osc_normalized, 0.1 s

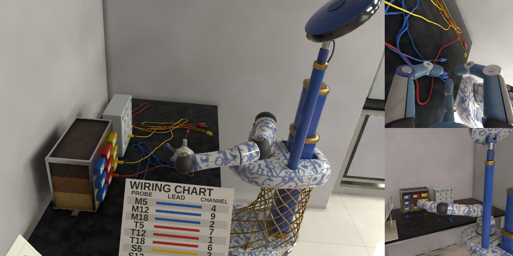R 488 127 96, -14 -90 -40, -90 -6 43, 25, tips 0 -20 133, 18 10 133, -18 10 132. Base. Camera 710 1411 990, -17 -85 -50, -99 15 7

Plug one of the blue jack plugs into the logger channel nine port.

[-0.043, -0.046, -0.040, 0.111, -0.035, -0.137, 0.65, 0.000, 0.000, 0.000, 0.000, 0.000, 0.000, 0.000, 0.000, 0.000, 0.000, 0.000, 0.000]
